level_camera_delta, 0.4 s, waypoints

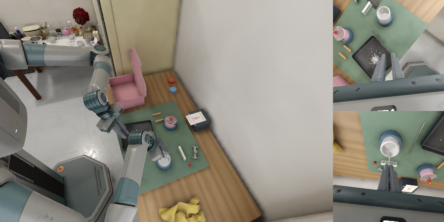R 50 838 364, 46 87 19, -38 0 93, 1. L -163 783 429, 34 94 -6, -37 7 -93, 15. Base. Camera 989, 5 80 60, 100 -6 0

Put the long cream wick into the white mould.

R495503495500501501499 L500500501500500500500 B500500500
